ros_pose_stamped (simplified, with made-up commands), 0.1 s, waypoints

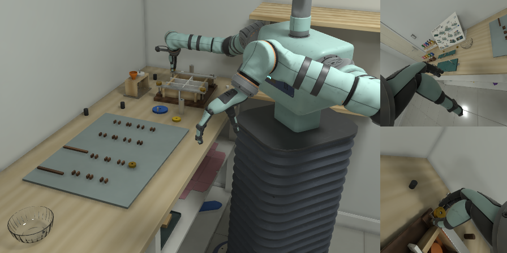R 132 -799 89, 4 3 -100, -52 -85 -4, 27, tips 12 19 105, 20 59 105, 5 59 106. L 484 314 361, 0 0 -100, -100 0 0, 81, tips 13 10 103, 18 -89 104, 3 -90 105. Base. Camera 898 1032 828, -38 -79 -48, -91 42 2
right_pose: {position: {x: 0.1318, y: -0.7994, z: 0.0887}, orientation: {x: -0.963, y: 0.270, z: -0.014, w: 0.018}}
right_gripper: {position: 0.0273}
right_thumb: {thumb_x: 0.0120, thumb_y: 0.0192, thumb_z: 0.1048}
right_index: {index_x: 0.0196, index_y: 0.0594, index_z: 0.1053}
right_middle: {middle_x: 0.0054, middle_y: 0.0589, middle_z: 0.1057}
left_pose: {position: {x: 0.4841, y: 0.3144, z: 0.3615}, orientation: {x: 0.707, y: -0.707, z: 0.000, w: 0.000}}
left_gripper: {position: 0.0806}
left_thumb: {thumb_x: 0.0127, thumb_y: 0.0103, thumb_z: 0.1033}
left_index: {index_x: 0.0178, index_y: -0.0890, index_z: 0.1043}
left_middle: {middle_x: 0.0034, middle_y: -0.0895, middle_z: 0.1053}
base: {forward: 0.0000, left: 0.0000, turn_left: 0.000}

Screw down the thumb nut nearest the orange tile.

right_pose: {position: {x: 0.1315, y: -0.8002, z: 0.0881}, orientation: {x: -0.994, y: 0.102, z: -0.018, w: 0.015}}
right_gripper: {position: 0.0305}
right_thumb: {thumb_x: 0.0121, thumb_y: 0.0176, thumb_z: 0.1048}
right_index: {index_x: 0.0196, index_y: 0.0597, index_z: 0.1053}
right_middle: {middle_x: 0.0054, middle_y: 0.0605, middle_z: 0.1057}
left_pose: {position: {x: 0.4844, y: 0.3144, z: 0.3611}, orientation: {x: 0.707, y: -0.707, z: 0.000, w: 0.001}}
base: {forward: -0.0007, left: -0.0005, turn_left: 0.000}
